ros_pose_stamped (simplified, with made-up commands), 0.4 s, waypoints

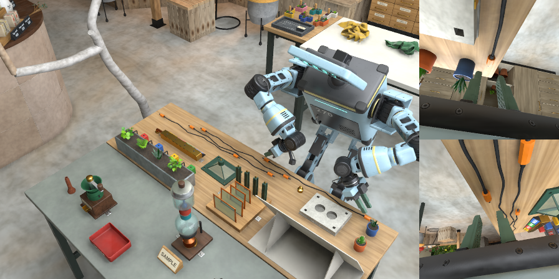R 461 -149 66, -5 -66 -75, 100 -7 0, 28. L 489 363 60, 5 67 -74, -100 7 0, 28. Base. Camera 1714 626 1445, -55 -51 -66, -65 76 -5
right_pose: {position: {x: 0.4606, y: -0.1486, z: 0.0661}, orientation: {x: 0.686, y: 0.637, z: -0.257, w: 0.240}}
right_gripper: {position: 0.0279}
left_pose: {position: {x: 0.4885, y: 0.3631, z: 0.0599}, orientation: {x: -0.637, y: 0.682, z: 0.245, w: 0.263}}
left_gripper: {position: 0.0280}
base: {forward: 0.0000, left: 0.0000, turn_left: 0.000}

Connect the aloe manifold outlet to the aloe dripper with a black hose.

right_pose: {position: {x: 0.4625, y: -0.1517, z: 0.0150}, orientation: {x: 0.682, y: 0.639, z: -0.257, w: 0.246}}
left_pose: {position: {x: 0.4901, y: 0.3726, z: 0.0126}, orientation: {x: -0.639, y: 0.680, z: 0.246, w: 0.264}}
